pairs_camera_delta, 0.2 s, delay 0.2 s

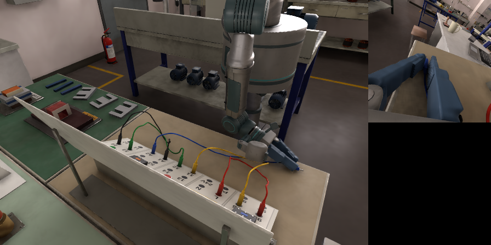R 370 146 778, 73 62 -29, -61 40 -68, 11. Camera 1418, -4 -80 -60

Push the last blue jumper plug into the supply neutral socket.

position x=-15 y=-39 z=-35 rotation rx=+3.5 ry=-2.9 rz=+2.2 grip=-11
